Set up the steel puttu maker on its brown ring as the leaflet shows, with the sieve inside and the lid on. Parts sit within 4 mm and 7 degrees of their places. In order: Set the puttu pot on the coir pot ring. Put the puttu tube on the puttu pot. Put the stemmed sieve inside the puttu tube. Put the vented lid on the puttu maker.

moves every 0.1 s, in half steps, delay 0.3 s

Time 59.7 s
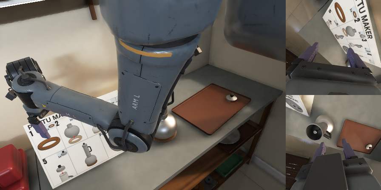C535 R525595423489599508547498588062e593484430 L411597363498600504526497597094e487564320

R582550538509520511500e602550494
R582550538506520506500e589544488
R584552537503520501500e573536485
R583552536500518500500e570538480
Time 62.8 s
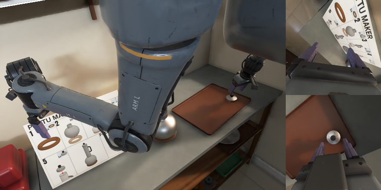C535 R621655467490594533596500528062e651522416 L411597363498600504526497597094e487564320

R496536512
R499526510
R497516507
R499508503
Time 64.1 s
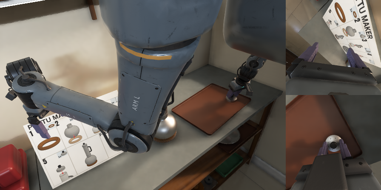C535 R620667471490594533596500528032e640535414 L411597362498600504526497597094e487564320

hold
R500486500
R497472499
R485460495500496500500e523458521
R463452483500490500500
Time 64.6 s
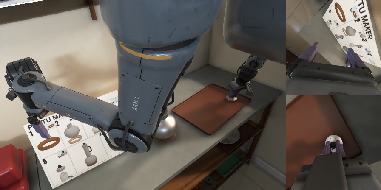C535 R620667470490594533596500528020e640535414 L411597362498600504526497597094e487564320

R441442473500486500500
R427438465499482498500
R420438462497480499500
R419438461498480501500e505458516
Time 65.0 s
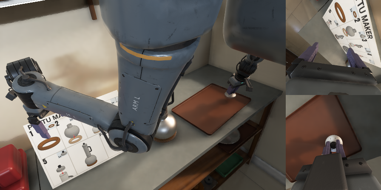C535 R614657468489594533595500532020e645526417 L411597363498600504526497597094e487565320

R420436462500480500500e499460517
R419436461500480500500e495468515
R419438461500480500500e491470515
R419438461500480500500e486472516
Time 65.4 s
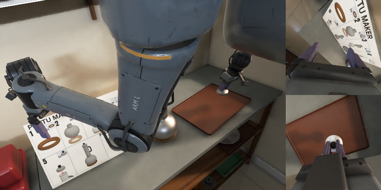C535 R597643459484594530589500546020e649516421 L411597362498600504526497597094e487564320

R418436462498480501500e482472516
R418436462498480501500
R420436462500480500500
R419438461500480500500
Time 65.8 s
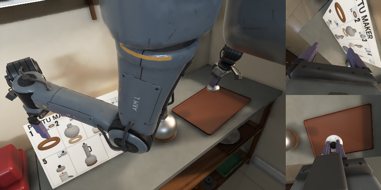C535 R579628450480594528581500559020e647509424 L411597362498600504526497597094e487565320

R419436461500480500500e453474519
R419436461500480500500e449472520
R420436462500480500500e447476516
R419436461500480500500e441474515
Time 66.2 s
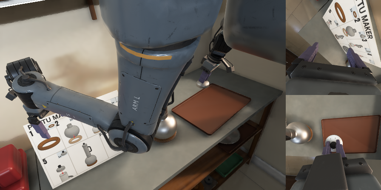C535 R561614441475594524570500571020e641504428 L411597362498600504526497597094e487564320

R419436461500480500500e437474513
R419436461499480498500e432470511
R418440459499480498500e430474508
R416444460500480500500e427474503
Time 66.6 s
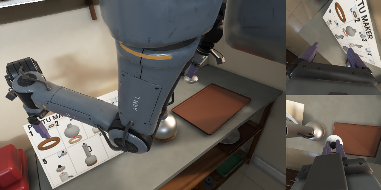C535 R543599433472594521558500581020e629498431 L411597362498600504526497597094e487564320

R413458458500480500500e422482499
R412472456500480500500e419490494
R421486459498482501500e424496488
R435496467499486503500e438498487
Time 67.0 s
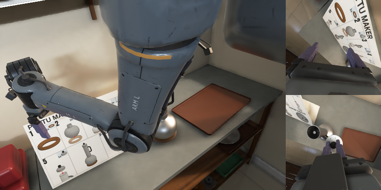C535 R525587424469594516545500589020e613492433 L411597363498600504526497597094e487564320

R456502478501490502500e459504490
R473502486500494500500
R489502493
hold
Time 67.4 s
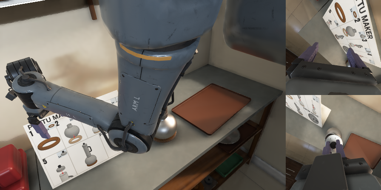C535 R509584415467594512534500594020e597491431 L411597362498600504526497597094e487565320

hold
hold
hold
hold
hold
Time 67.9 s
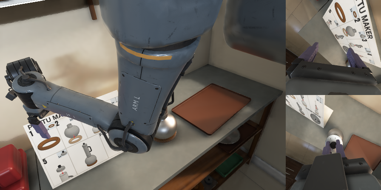C535 R506585414467594511532500595020e594492430 L411597362498600504526497597094e487564320

R498504501498500497500
R497510502498500492500
R494516501497500488500
R494522501495500484500
R494520501494500487500
R497514502496500490500
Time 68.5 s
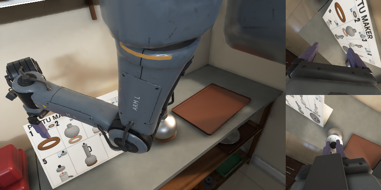C535 R506586414470595510532500595020e592492430 L411597363498600504526497597094e487564320

R498510501499500494500
R500510500
R502506499
R504502500
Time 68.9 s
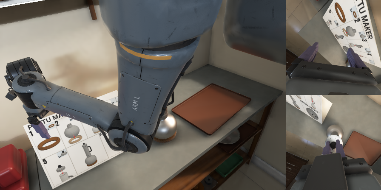C535 R505590415479598506532501595020e585493427 L411597362498600504526497597094e487564320

R506500499
R506500499501500502500
R504502500502500508500
R504504500504500514500
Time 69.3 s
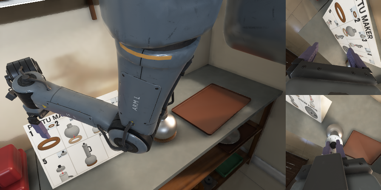C535 R505591414480598506532500595020e584494427 L411597362498600504526497597094e487564320

R504506500505500516500
R503506498505500516500
R499506498504500510500
R496508500
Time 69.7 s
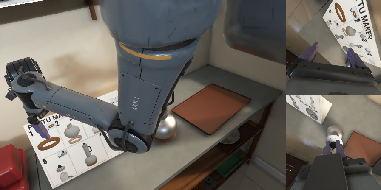C535 R506592414475596508532500595020e589495428 L411597362498600504526497597094e487564320

R496510500
R499510498
R500506500
hold
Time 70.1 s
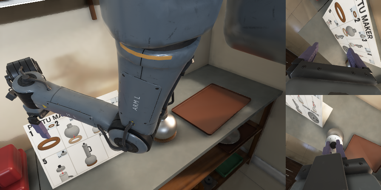C535 R506593414468594511532500595020e593497429 L411597363498600504526497597094e487564320

hold
hold
R500502500500500500520
hold
hold
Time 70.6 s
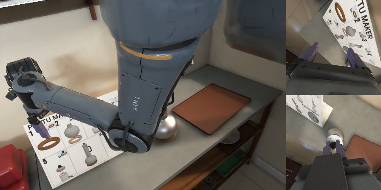C535 R506594414468594510532501595020e593498429 L411597362498600504526497597094e487564320

hold
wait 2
R500498500500500500540
R503488498500500500540e502484503
R510474496500500500540
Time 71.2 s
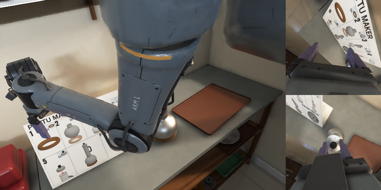C535 R506595414468594510532500595040e593498429 L411597362498600504526497597094e487564320

R517450497
R524432493
R525430494
R522438494
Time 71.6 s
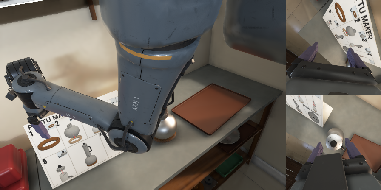C535 R507592414468594510532500595083e593496430 L411597362498600504526497597094e487564320

R515454493e513468506
R510474496e505476504
R503488498
hold
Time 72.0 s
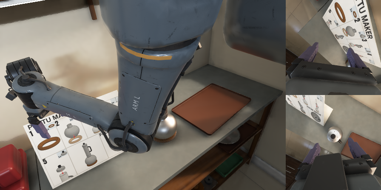C535 R512577412468594511532500595094e599488432 L411597363498600504526497597094e487564320

hold
hold
hold
hold
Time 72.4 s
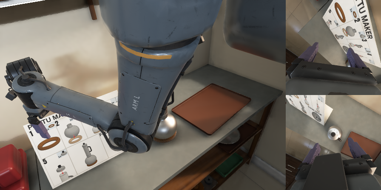C535 R513574412468594511532500595094e600485432 L411597363498600504526497597094e487564320

hold
hold
hold
hold
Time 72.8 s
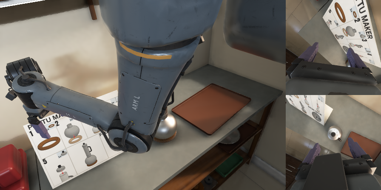C535 R513574412468594510532500595094e600485432 L411597362498600504526497597094e487564320

hold
hold
hold
hold
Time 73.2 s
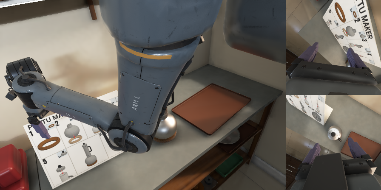C535 R513574412468594510532500595094e600485432 L411597362498600504526497597094e487564320

done
